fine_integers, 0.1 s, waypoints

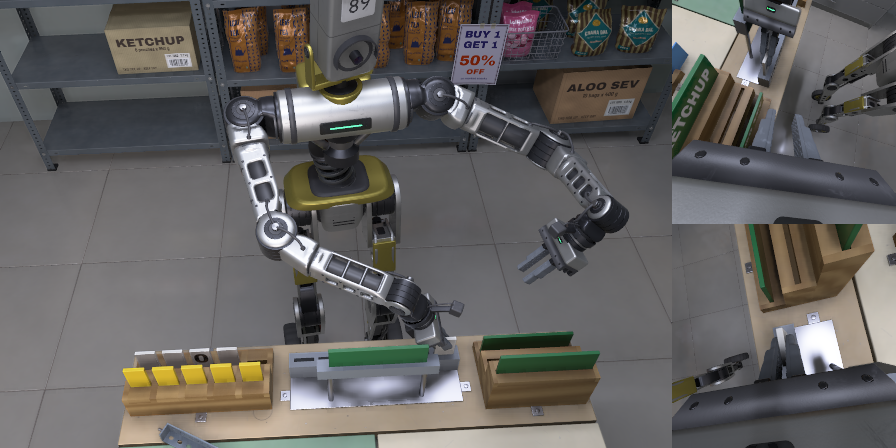R 511 150 97, 6 50 -86, 99 -12 0, 7. L 452 334 229, -1 -64 -77, -100 2 0, 24. Base. Camera 1230 -187 1322, -67 9 -74, 16 99 -2
51124,15011,9693,-20462,-18168,-5506,705,45174,33425,22875,17972,-18325,6556,2422,0,0,0

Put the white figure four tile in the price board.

51126,15011,9663,-20576,-18101,-5551,2405,45183,33427,22868,17975,-18343,6492,2422,-53,7,-3
